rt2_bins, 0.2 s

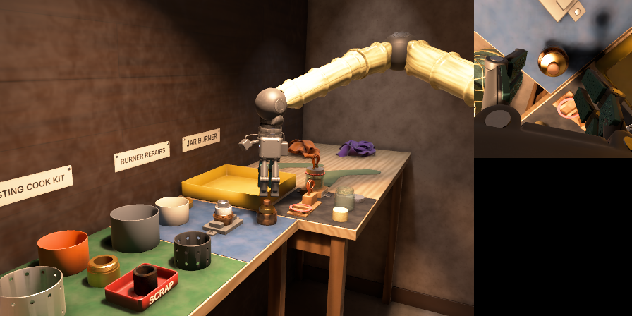R 718 -192 964, 1 0 -100, 42 -91 0, 78. Base. Camera 320 854 1298, 42 -88 -22, -90 -43 1

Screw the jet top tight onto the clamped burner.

0 128 128 119 128 129 128 77 128 128 128
